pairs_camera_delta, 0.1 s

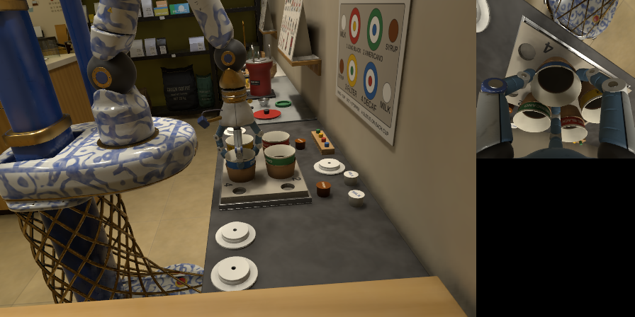R 5 -7 845, 9 90 43, -1 -43 90, 72, tips 0 -43 146, 38 22 147, -38 22 146. Base. Camera 453, -9 -90 -43

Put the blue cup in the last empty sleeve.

position x=+0 y=+0 z=+0 grip=+1 thumb thumb_x=+0 thumb_y=-1 thumb_z=+0 index index_x=+1 index_y=+0 index_z=+0 middle middle_x=-1 middle_y=+0 middle_z=+0 | base forward=+0 left=+0 turn_left=+0.0
